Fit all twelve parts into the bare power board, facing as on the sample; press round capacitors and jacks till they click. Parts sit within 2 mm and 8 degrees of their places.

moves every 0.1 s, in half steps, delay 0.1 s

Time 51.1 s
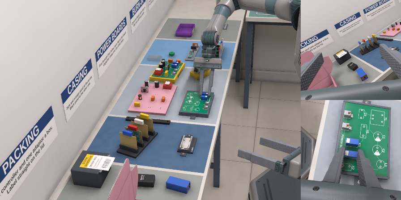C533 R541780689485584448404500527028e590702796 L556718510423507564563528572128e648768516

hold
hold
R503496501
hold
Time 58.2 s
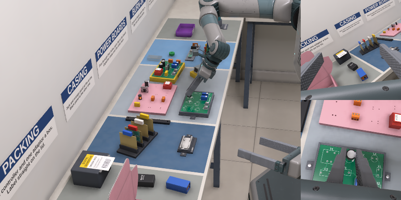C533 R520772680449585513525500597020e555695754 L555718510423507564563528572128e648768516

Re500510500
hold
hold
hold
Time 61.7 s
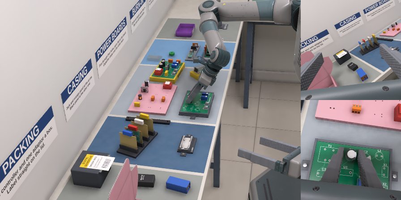C533 R521779680449585514527500596032e555701753 L556717510423507564563528572128e648769516

R501458502
R493428503
R484412507
R454410514e507438515
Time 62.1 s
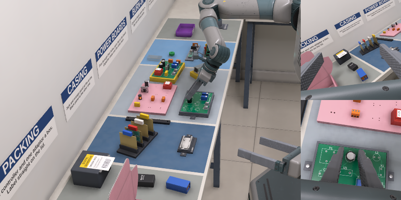C533 R520771680449585514527500596032e555694754 L555717510423507564563528572128e648768516

R427424524501500502500e508442518
R403446528
R391466531
R386482534499500503500
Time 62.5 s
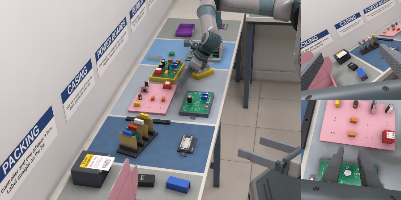C533 R509759683448584514527500596032e556686756 L556717510423507564563528572128e648768516

R384490534e500500500
R384498534500498504500e497500493
R384504534
R386516534502500504500
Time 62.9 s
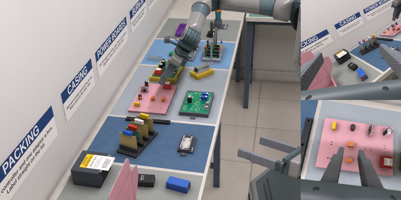C533 R487757689448584514527500596032e556685756 L555717510423507564563528572128e648768516

R391528531502500504500
R409550527
R431566522
R462570513
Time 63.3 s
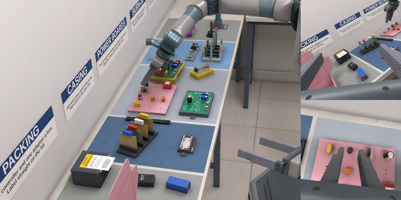C533 R468761694447584515527500596032e554690751 L555717510423507564563528572128e648769516

R485560507
R498538501
hold
R503502501
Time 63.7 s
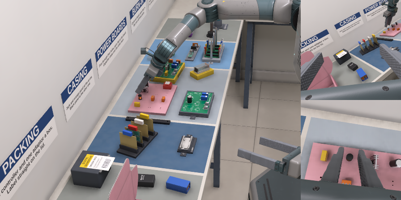C533 R462772696447583515526500596032e553697749 L555717510423507564563528572128e648769516

hold
hold
R501514502e500504496
R501532502
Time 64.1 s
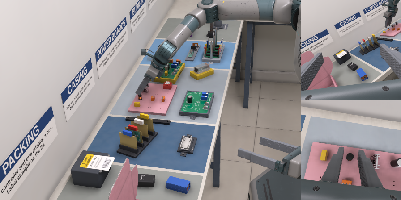C533 R462773696446583515526500597032e553697749 L555717510423507564563528572128e648769516

R501544502
R503544503
R503528503
hold
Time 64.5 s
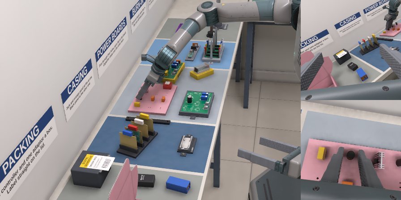C533 R462780696446583515526500597032e553700748 L555718510423507564563528572128e648768516

R503502501
R503498501500500500468
hold
R501498502
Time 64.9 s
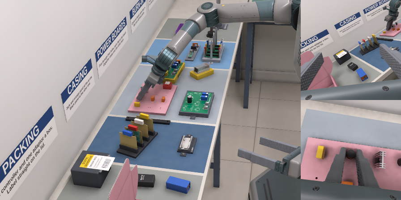C533 R462781696446583515526500597017e553702747 L556717510423507564563528572128e648768516

hold
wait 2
R503478501
R503454501
R504424500499494503500
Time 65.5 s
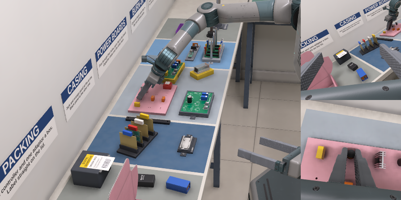C533 R462781696446583515526500597016e553701747 L555717510423507564563528572128e648768516

R511408500500486500500
R522414499500474500500e515446544
R535432500500464500500e523456556
R547456501500458500500e532468567 Le499500498
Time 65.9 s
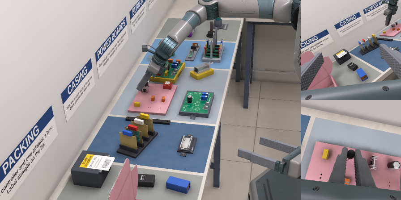C533 R465765695445583509516500599016e556691755 L556718510423507564563528572128e648769516

R555466502499456498500
R562476501499456498500
R564482500499456498500
R565488499498454501500
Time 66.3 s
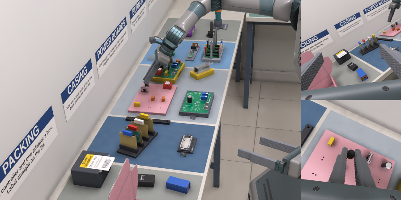C533 R474759695444583494489500599016e563687768 L556717510423507564563528572128e648768516

R566490501500454500500
R568494500499454498500e542494554
R568496500499456498500e543488551
R571498501499456498500
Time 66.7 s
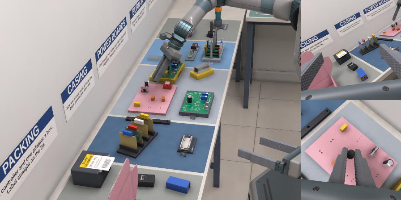C533 R484758695448583481464499593016e569687776 L556717510423507564563528572128e648768516

R571500501500454500500
R571498501500454500500
R571500503499454498500
R571502503499456498500
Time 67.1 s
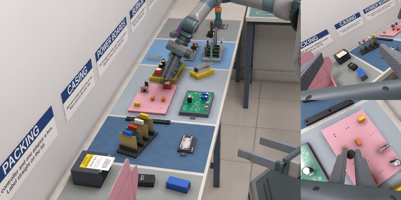C533 R498758695456583465437499578016e579686787 L556717510423507564563528572128e648769516

R571506503499454498500
R569510502500454500500e533506529
R570516504500454500500e528510525
R567522503500454500500e524514520
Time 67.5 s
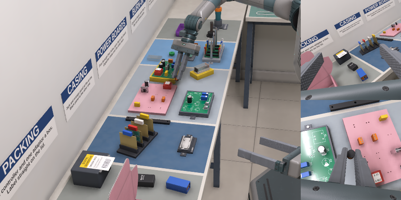C533 R511760696468583454418500557016e585687792 L556717510423507564563528572128e648769516

R563530503500456500500
R554550504499460498500
R543566503499466498500
R528570503500476500500
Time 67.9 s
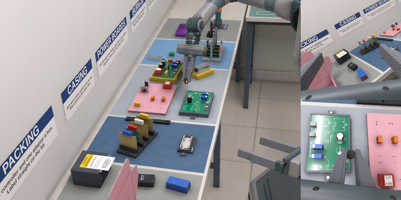C533 R520765696480583448407500536016e588691794 L556717510423507564563528572128e648769516

R513562501
R504538500
hold
R503502501
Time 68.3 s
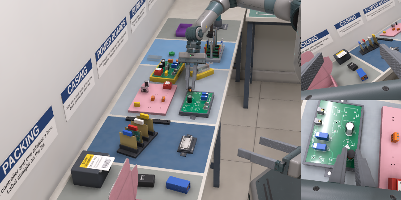C533 R524776696486583446403500526016e587697794 L555717510423507564563528572128e648769516

hold
hold
R503502501
R503506501
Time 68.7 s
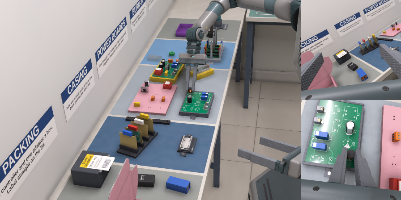C533 R524777696485583447403500526016e587697794 L555717510423507564563528572128e648769516

R503510501
R501508502
R501508502
R501506502
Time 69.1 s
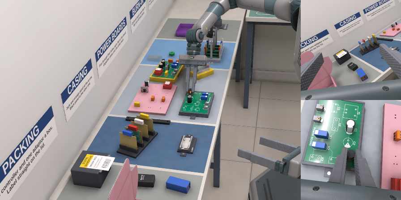C533 R524779696485583446403500526016e587699794 L555717510423507564563528572128e648769516

R503508501
R503508501
hold
hold
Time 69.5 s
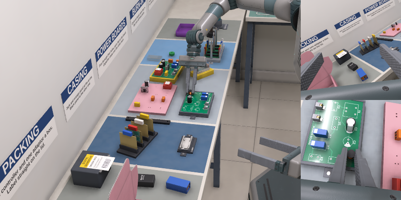C533 R524780696485583446403500526016e587699794 L556717510423507564563528572128e648769516

hold
R503498501500500500512
Re497494497
hold
R501498502
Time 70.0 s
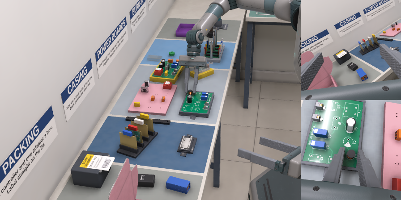C533 R524780696485583446403500526028e587699794 L555717510423507564563528572128e648769516

hold
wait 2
R503476501
R500452500
R491420500504500498500
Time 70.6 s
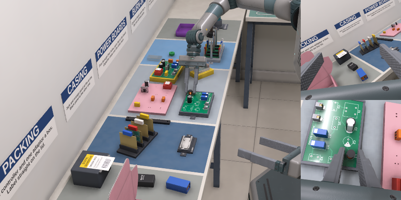C533 R524779696485583446403500526028e587698794 L555717510423507564563528572128e648768516

R475404498509500496500
R442412493515500495500e448442457
R410434490520500495500e423448431
R386462485522500495500e410458411
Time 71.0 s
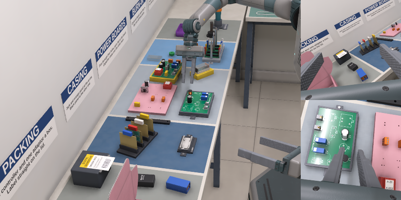C533 R519764696487586450404500526028e584690791 L556717510423507564563529572128e648768516

R375482486522500495500
R373500485522500495500
R373512486522500495500
R387534487521500497500
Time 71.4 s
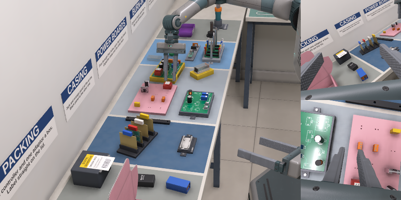C533 R497760693491592462403501526028e567685774 L555718510423507564563528572128e648768516

R406556491519502498500
R443566495
R474562501
R494542505
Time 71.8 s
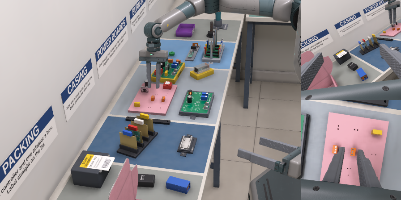C533 R480768691494596472403501526028e555689754 L555718510423507564563528572128e648768516

R500520504501500502500
hold
hold
hold
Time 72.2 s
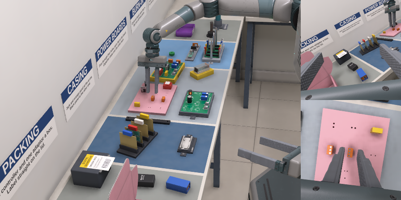C533 R479773691493596473404500526028e555692753 L556717510423507564563529572128e648768516

R503516503
R503532503
R503544503
R500542500
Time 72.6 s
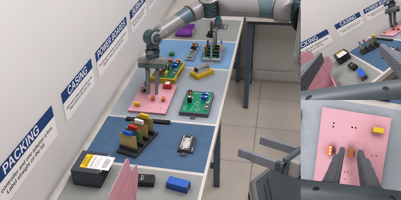C533 R479776691493596473404500526028e555693753 L556717510423507564563528572128e648768516

R503528501
R503512501
hold
R503498501500500500472
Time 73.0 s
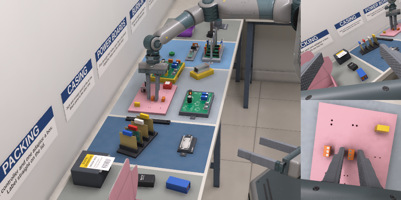C533 R479782691493596473404500526028e554697752 L555718510423507564563528572128e648768516

hold
hold
hold
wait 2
R501478502
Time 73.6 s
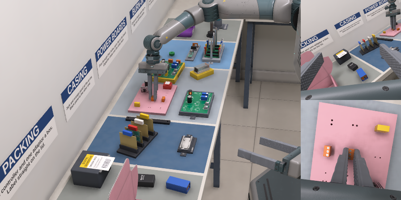C533 R479782691493596473404501526012e554697752 L555717510423507564563528572128e648768516

R501456502e501470502
R503424503501508502500
R510410502500516500500
R521414504500526500500
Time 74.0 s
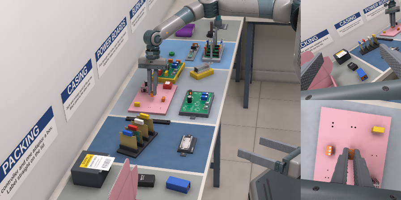C533 R479771691491596474405500530012e555689754 L555718510423507564563528572128e648769516

R534436507499534498500
R543456507499540498500
R550468508500544500500
R556476508500544500500
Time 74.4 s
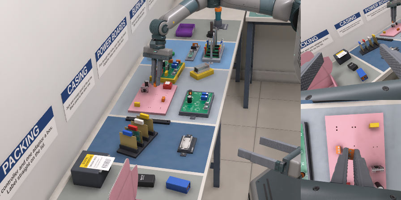C533 R484762692487596476413500549012e558682759 L556717510423507564563528572128e648769516

R561482508500544500500
R561488510499544498500
R561492510497544499500
R561494510499546498500
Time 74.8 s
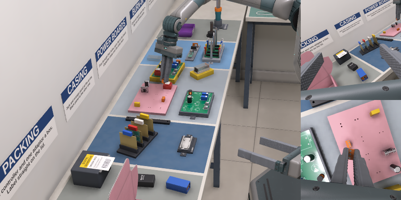C533 R496760693480596481432500573012e565674768 L556717510423507564563528572128e648769516

R561494510499546498500
R563498509499546498500e515472513
R563498509500546500500
R564500511500544500500
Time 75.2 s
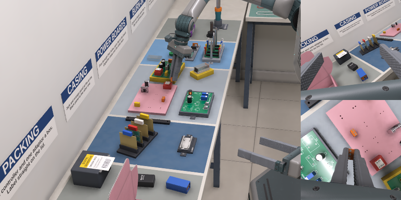C533 R506759694476596486452500588012e567670771 L555717510423507564563528572128e648769516

R562500512500544500500
R562504512499546498500
R563506509499546498500
R563510509500546500500
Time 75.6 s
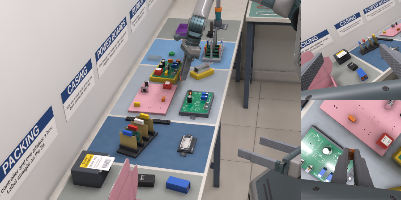C533 R517760696473596494479500598012e570667773 L556717510423507564563528572128e648768516

R561514510500544500500
R560520511500544500500e493506494
R555530510500544500500e488510488
R548548509500542500500e482524484
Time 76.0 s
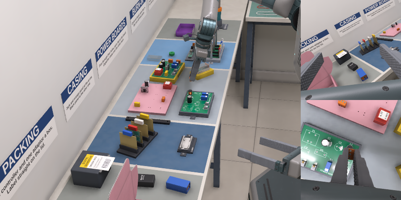C533 R527763698472596501507501600012e570668773 L556717510423507564563528572128e648768516

R538564507500536500500e478542486
R524568505499522498500e480548485
R512560503500510500500e484542489
R505538502
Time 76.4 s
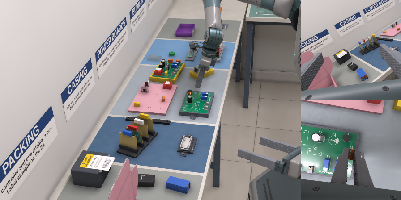C533 R533775699473596507526500597012e566675770 L555718510423507564563528572128e648769516

hold
hold
hold
R501500502
hold
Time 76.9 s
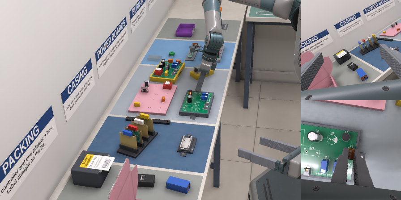C533 R533777699473596507526500596012e565677770 L556717510423507564563528572128e648768516

R501504502
R503508501
R503508501
R501508502
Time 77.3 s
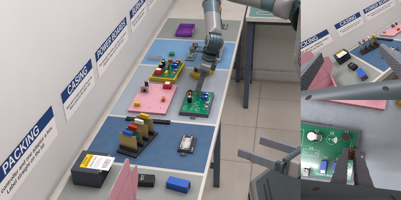C533 R534779699473596507526500596012e565678770 L555717510423507564563528572128e648769516

R501506502
R501508502
R501508502
R503508501
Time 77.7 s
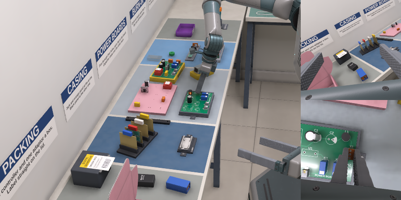C533 R533780699473596507526500596012e565679770 L555717510423507564563528572128e648769516

hold
R503502501
hold
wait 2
R503500501499500498511
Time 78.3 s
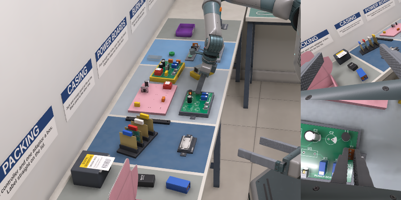C533 R533781699473596507526500596012e565679770 L556717510423507564563528572128e648768516

hold
R501498502
hold
hold
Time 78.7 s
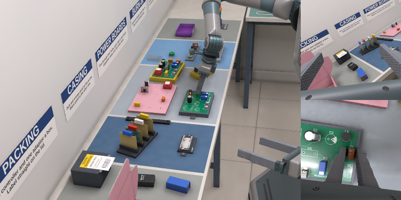C533 R533781699473596507526500596023e565679770 L555718510423507564563528572128e648769516

hold
R503480501
R501458502501500502500
R493428499500500504500e509450500
R479410496501500508500e508436494
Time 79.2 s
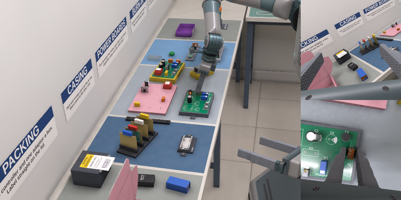C533 R533778699473596507526500597023e565678770 L555717510423507564563528572128e648769516

R447414489504500514500
R416432478506500517514
R389458473506500519500e472484451
R378478471506500519500e465496441
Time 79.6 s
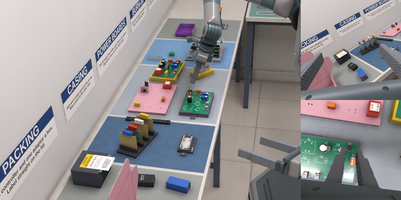C533 R525763697466594509526501597034e565668767 L556717510423507564563528572128e648768516

R375494470505500522500e463506436
R380508471505500522500
R394528473505500520500
R414548479504500518500
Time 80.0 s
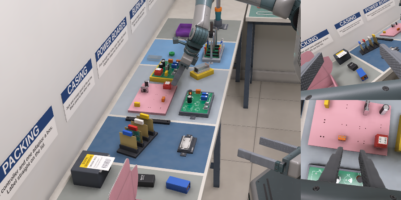C533 R503761691456589512526500596037e559668757 L555718510423507564563528572128e648768516

R447558489
R477556497
R496538502e492526493
hold
